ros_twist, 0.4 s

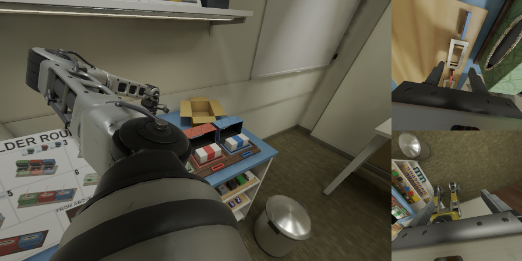R 338 -221 429, 0 0 -100, 0 -100 0, 110. L 9 635 76, -26 -11 -96, 17 -98 6, 58. Base. Head 72 35. Camera 68 83 475, 26 77 -58, 95 -31 0

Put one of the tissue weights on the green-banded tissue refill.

right_twist: {linear: {x: 0.000, y: 0.000, z: 0.000}, angular: {x: 0.00, y: 0.00, z: 0.00}}
right_gripper: {position: 0.110}
left_twist: {linear: {x: 0.000, y: 0.007, z: -0.120}, angular: {x: 0.00, y: 0.00, z: 0.00}}
left_gripper: {position: 0.058}
cmd_vel: {linear: {x: 0.000, y: 0.000}, angular: {z: 0.000}}
head: {pan: 0.00, tilt: 0.00}
